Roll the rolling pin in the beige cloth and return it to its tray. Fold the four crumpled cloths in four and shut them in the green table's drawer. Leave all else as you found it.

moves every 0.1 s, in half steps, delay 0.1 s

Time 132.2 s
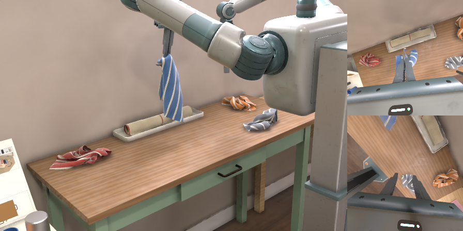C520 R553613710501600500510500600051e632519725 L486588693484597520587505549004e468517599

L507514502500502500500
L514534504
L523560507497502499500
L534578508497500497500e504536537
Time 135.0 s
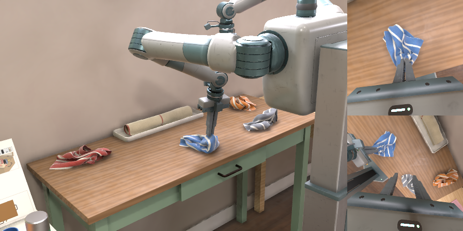C520 R553613710501600500510500600051e632519725 L530672659489598514588503548004e470562620

L545552443
L538540454
L522524470
hold
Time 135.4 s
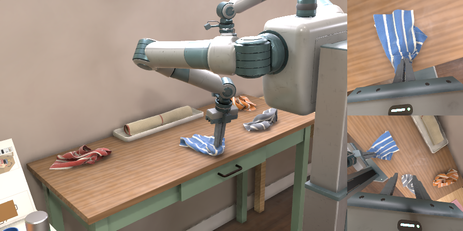C520 R553613710501600500510500600051e632519725 L537680650489598515588503548004e472573623

hold
hold
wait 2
L501498497500500500511
hold
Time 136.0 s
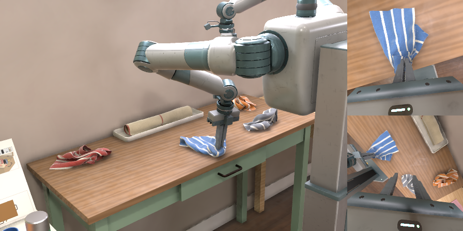C520 R553613710501600500510500600051e632519725 L538681649489598514588503548004e473575623

hold
hold
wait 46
L501498497500500500514
hold
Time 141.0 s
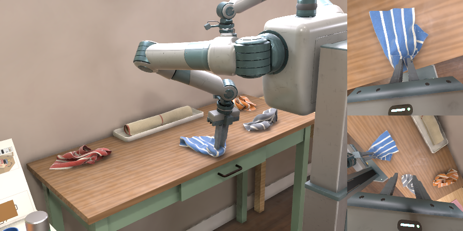C520 R553613710501600500510500600051e632519725 L538681649489598514588503548015e473575623

L501494497500500500511
L501492497
L503482495
L504468492
